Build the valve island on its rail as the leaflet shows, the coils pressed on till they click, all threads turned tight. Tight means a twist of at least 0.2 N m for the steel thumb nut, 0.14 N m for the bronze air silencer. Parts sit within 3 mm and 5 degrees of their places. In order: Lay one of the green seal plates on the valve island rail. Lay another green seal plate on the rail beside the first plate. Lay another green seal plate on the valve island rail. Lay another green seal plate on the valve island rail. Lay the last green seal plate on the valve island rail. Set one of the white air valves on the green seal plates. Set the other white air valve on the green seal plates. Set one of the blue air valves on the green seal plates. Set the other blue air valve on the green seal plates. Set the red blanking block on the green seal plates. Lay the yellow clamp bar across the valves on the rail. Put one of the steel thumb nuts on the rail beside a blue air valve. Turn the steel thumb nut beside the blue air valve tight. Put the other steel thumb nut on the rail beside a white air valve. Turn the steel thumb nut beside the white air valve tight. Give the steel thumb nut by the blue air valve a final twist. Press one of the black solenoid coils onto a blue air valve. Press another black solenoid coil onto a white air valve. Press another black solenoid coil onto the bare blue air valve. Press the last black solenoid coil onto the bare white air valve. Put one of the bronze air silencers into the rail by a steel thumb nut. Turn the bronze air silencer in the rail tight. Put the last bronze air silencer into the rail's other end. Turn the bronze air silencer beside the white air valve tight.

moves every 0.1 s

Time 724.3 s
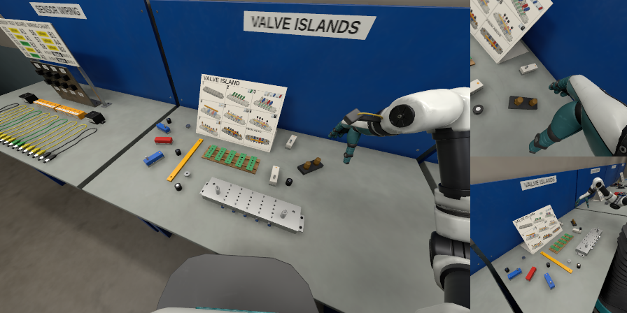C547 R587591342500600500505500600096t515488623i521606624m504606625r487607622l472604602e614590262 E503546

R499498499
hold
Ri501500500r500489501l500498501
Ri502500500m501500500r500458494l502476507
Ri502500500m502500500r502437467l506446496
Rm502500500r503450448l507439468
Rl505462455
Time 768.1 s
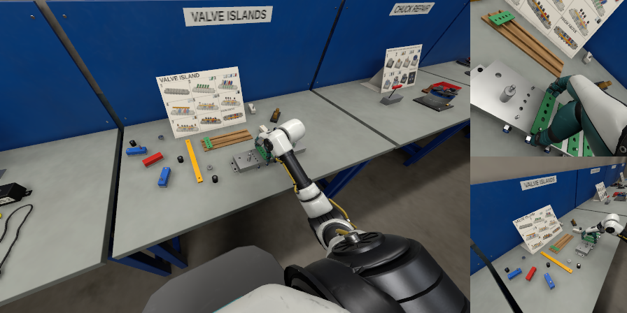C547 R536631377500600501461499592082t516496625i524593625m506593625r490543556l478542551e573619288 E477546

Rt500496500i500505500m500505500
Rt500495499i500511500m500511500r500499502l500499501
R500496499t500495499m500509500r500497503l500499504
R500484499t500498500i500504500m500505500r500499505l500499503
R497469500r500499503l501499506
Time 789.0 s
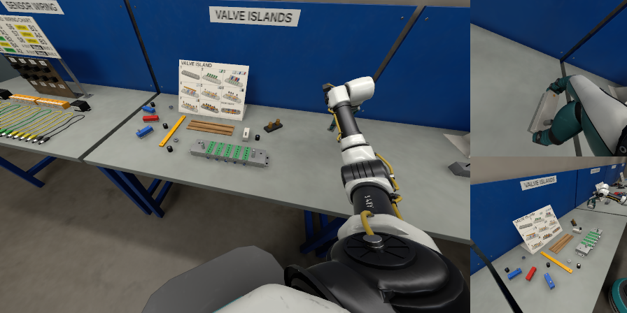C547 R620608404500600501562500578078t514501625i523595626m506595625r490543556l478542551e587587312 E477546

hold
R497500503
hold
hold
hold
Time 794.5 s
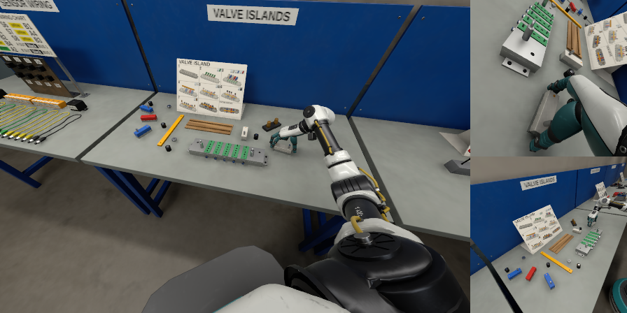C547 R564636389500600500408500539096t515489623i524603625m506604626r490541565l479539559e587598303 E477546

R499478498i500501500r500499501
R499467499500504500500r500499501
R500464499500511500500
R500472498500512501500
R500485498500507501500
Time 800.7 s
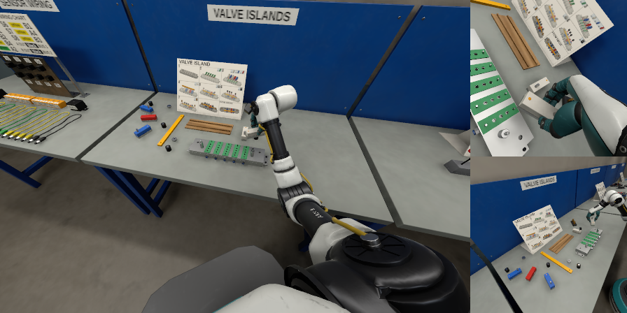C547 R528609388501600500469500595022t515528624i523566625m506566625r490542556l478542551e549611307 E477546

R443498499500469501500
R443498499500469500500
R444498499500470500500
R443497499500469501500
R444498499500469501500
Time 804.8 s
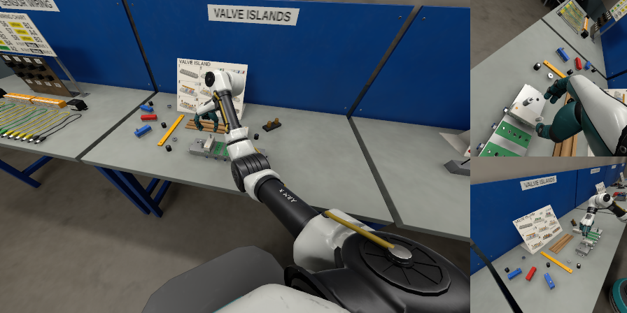C547 R474608389500600500402500520046t515516624i524578625m506578625r490540566l479539560e515591317 E477546

hold
hold
hold
R499499498
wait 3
B503500498
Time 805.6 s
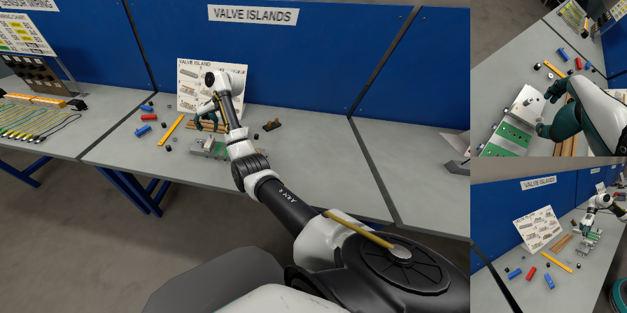C547 R474608389500600500402500520046t515516624i524578625m506578625r490540566l479539560e515591317 E477546

B511499493
B521498487
B529498482
B532497479
B531497480
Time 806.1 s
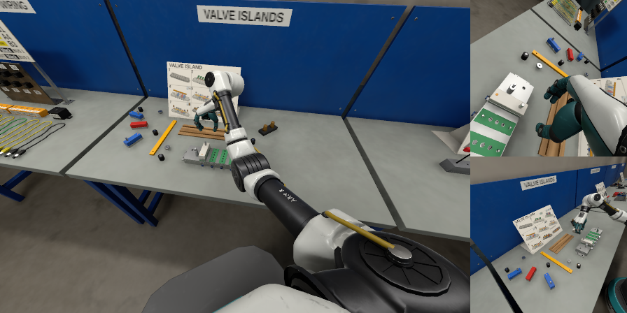C547 R474608389501600500402501520046t515516624i524578625m506578625r490540566l479539560e515591315 E477546

B526498484
B515499490
hold
hold
R500497496
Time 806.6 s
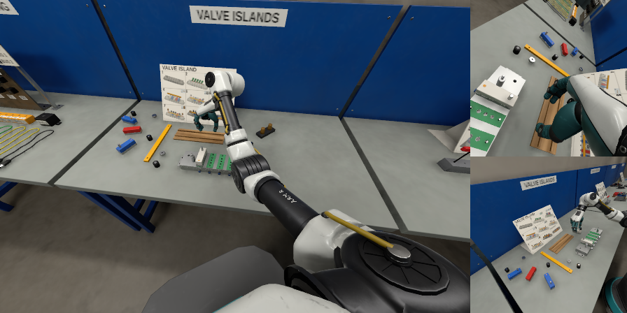C547 R474607388500600500402500520046t515516624i524578625m506578625r490540566l479539560e515592317 E477546

hold
hold
hold
hold
hold
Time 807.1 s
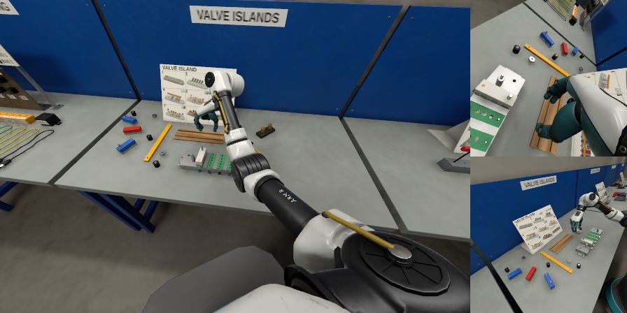C547 R474608389500600500402500520046t515516624i524578625m506578625r490540566l479539560e515591317 E477546

hold
hold
R511498502500499500500
R524498506500497500500
R539498509500496500500
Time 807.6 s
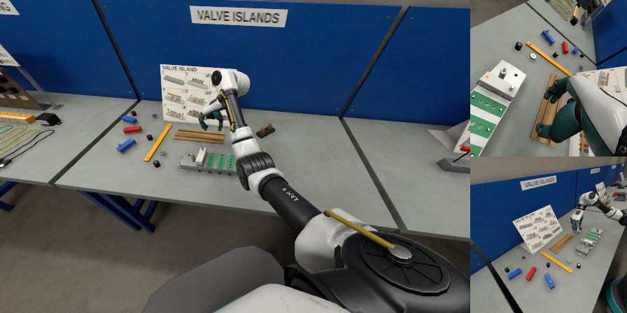C547 R481608391500600500401500517046t515516624i524578625m506578625r490540566l479539560e519591319 E477546

R547499511500495500500
R552502512500494500500
R551506512500494500500
R541518510500495500500
R530529507500496500500
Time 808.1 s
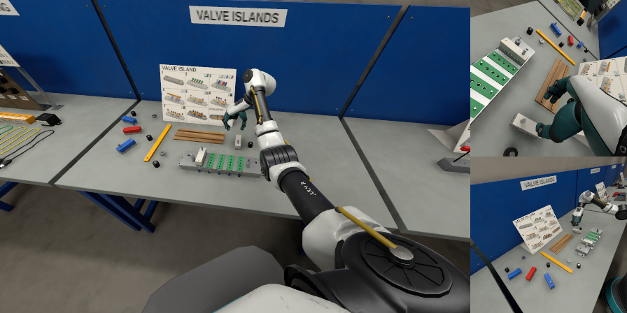C547 R504612397500600500400500508046t515516624i524578625m506578625r490540566l479539560e535588324 E477546

R515531503
R505524500
R500513498
hold
hold
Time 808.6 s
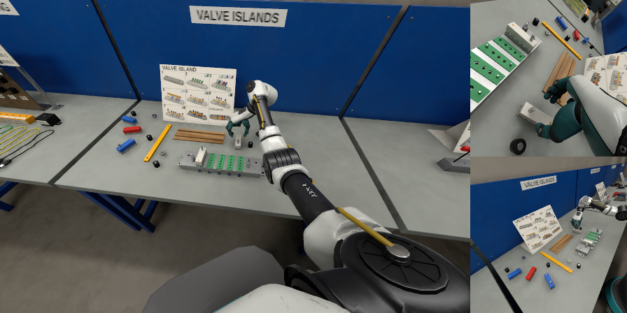C547 R508623398500600500400500506046t515516624i524578625m506578625r490540566l479539560e538591323 E477546

hold
R500506498
R499514498
R499519497
R499518498
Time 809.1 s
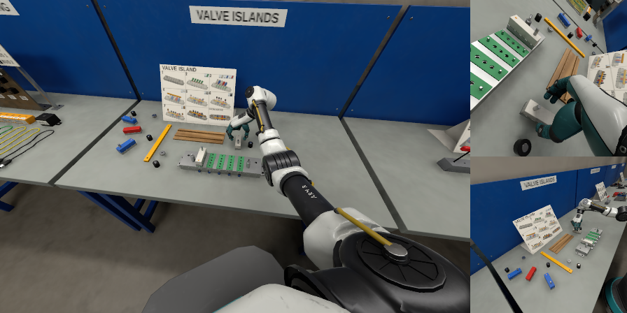C547 R508630398500600500400500506046t515516624i524578625m506578625r490540566l479539560e538592322 E477546

R500517498
R499514498
R499507498
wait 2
R500498498
hold
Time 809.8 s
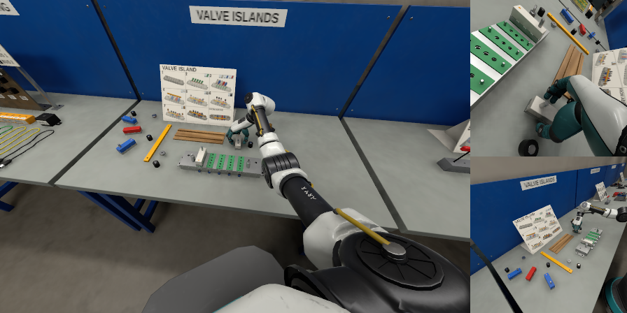C547 R508635398500600500400500506046t515516624i524578625m506578625r490540566l479539560e538594321 E477546

Rt500511500i500489500m500488500
hold
Rt500511500i500489500m500488500
Rt500508500i500496500
Rt500499500i500501500m500499499
Rt501509497i499496499m500495497r500500498l500500499
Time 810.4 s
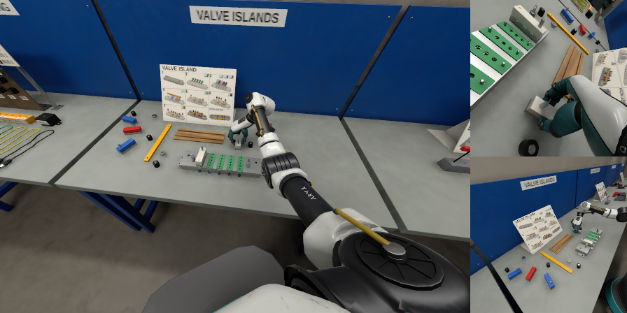C547 R508635398500600500400500506026t515526625i524567625m506566626r490540566l479539560e538594321 E477546

Rt502519493i499491497m500490495r500500497l500500497
Rt503527490i498487496m500486494l501500497
R499496499r500500497
R499493499i498487496r500500497l501501498
R499487498m499486494l501500498
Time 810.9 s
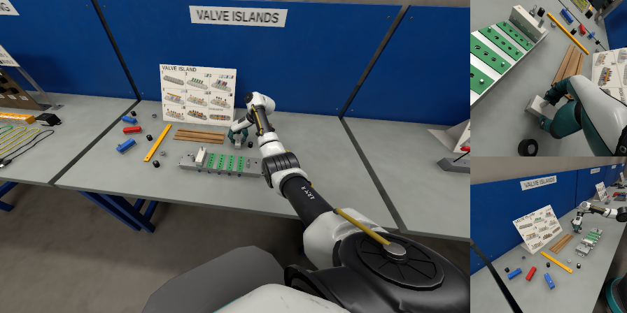C547 R508635398500600500400500506022t516528624i523566625m507566625r490540562l479540556e537593321 E477546

R500480498t502525491r500500497l500500498
R500471498l500500498
R500462499500501500500
R499458499m499486495r500501497l500501498
R499458498
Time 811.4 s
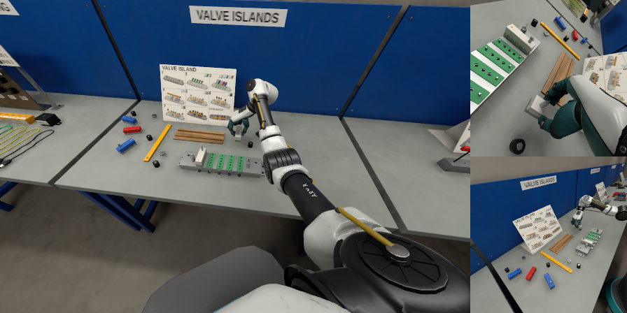C547 R508619398500600500400500507022t515528624i523566625m507565625r490540559l479540553e538590323 E477546

R499463498
R500470499r500501499l500501499
R500481499
hold
R499496498r499501499
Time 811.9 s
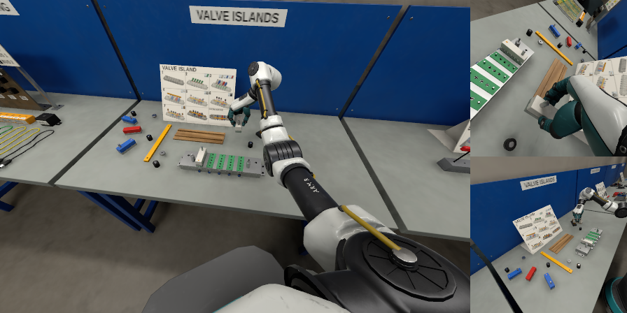C547 R508607398500600500400500507022t515528624i523566625m507565625r490542557l478541551e537585325 E477546

hold
hold
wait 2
B501504498
B502512495
B503522491
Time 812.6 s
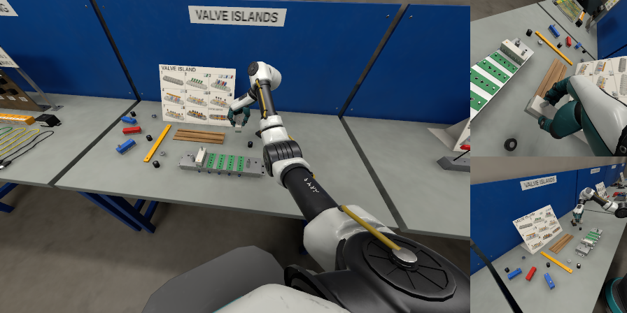C548 R507608398500600500400500507022t515528624i523566625m507565625r490542556l478542551e536585325 E477546

B504530487
B505537484
B506545481
B507552478
B509557475
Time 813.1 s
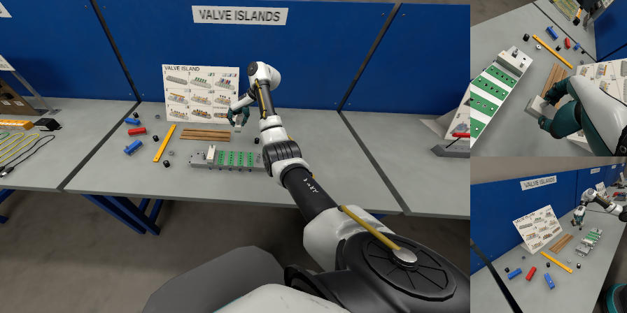C547 R507607398500600500400500507022t515528624i523566625m507565625r490542556l478542551e536585325 E477546

B509561473
B510565472
B510567471
B510567471
B511568470
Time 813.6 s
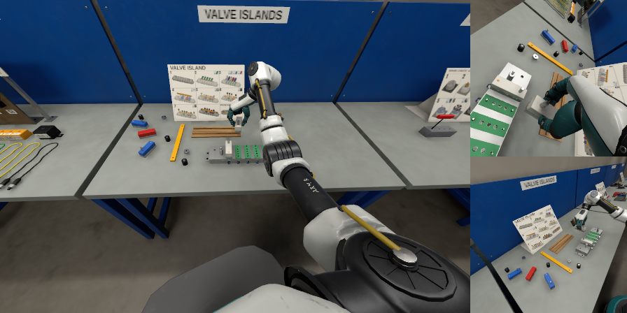C547 R508607398500600500400500507022t515528624i523566625m507565625r490542556l478542551e537585325 E477546

B511566471
B510565472
B509560474
B508557475
B507551478
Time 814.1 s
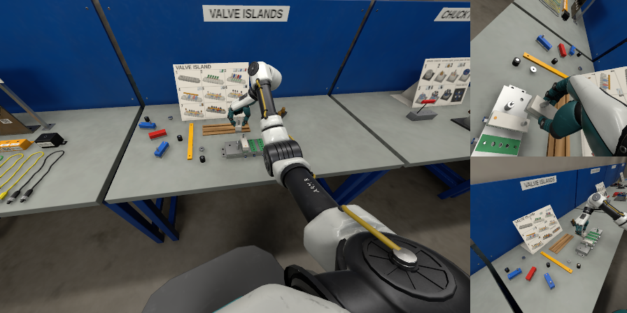C547 R509607398500600500400500507022t515528624i523566625m507565625r490542556l478542551e538585326 E477546

B506545481
B505538483
B504530487
B503522491
B502514494
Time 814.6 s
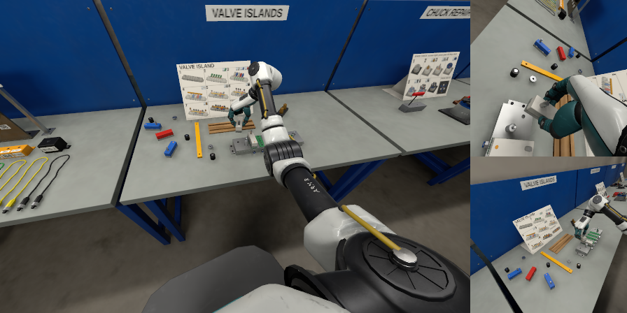C547 R509607398500600500400500507022t516528624i523566625m507565625r490542556l478542551e539585326 E477546

hold
Rt501525492i499488497m498485494r500501499
hold
hold
hold
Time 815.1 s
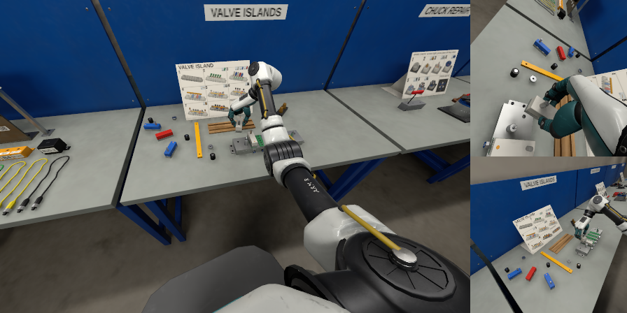C547 R508607398500600500400500507022t515528624i524565625m505565625r490543556l478542551e537585325 E477546

hold
Rt501525491m500487495
hold
hold
hold
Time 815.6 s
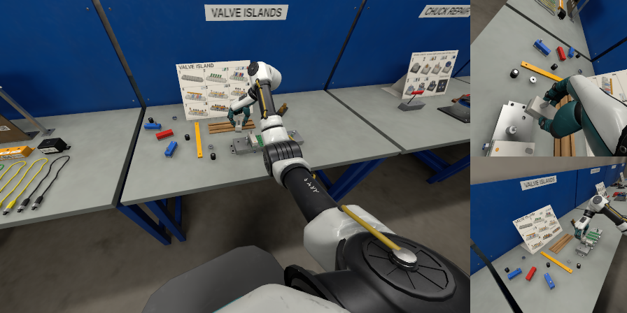C547 R508607398500600500400500507022t514528624i524565625m505565626r490543556l478542551e537585325 E477546

R500498498500501500500
R502497498500507500500
R506497499500514500500
R510498500501521500500
R513498500501527500500
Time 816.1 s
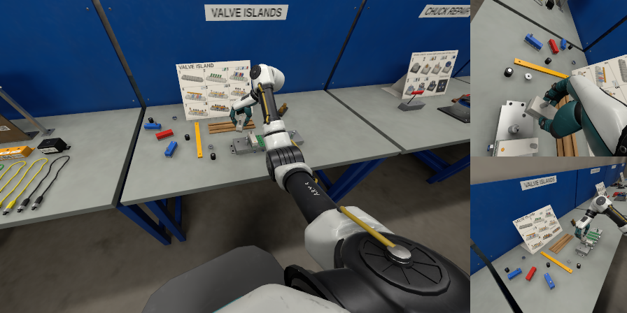C547 R510607398500600499402500521022t514528624i524565625m505565626r490543556l478542551e541591323 E477546

R514498500500531500500
R513498500500531500500
R513498501500531500500
R514498501500531499500t502524492i499489497m500487494
R514498501500531499500
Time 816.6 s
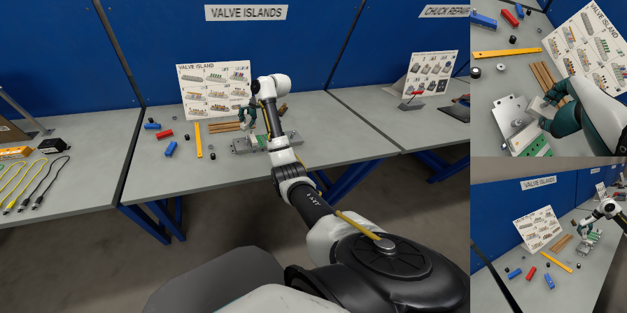C547 R518607400500600500433500574022t514528624i524565625m505565626r490543556l478542551e545601317 E477546

R514498500500532500500
R514497500500531500500
R514498500500531499500
R514498501500531499500
R513498501500531499500
